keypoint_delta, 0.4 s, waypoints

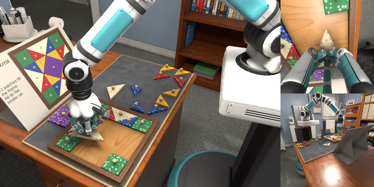R -175 600 552, 0 100 1, -100 0 3, 8, tips 0 -11 146, 11 -3 146, 7 10 146, -7 10 146, -12 -4 146. Base. Camera 704, 0 63 78, 100 -1 0

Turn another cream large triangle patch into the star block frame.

R504518447492500494510501502t500513493i484505489m490485489r511485489l518506488 B500500499
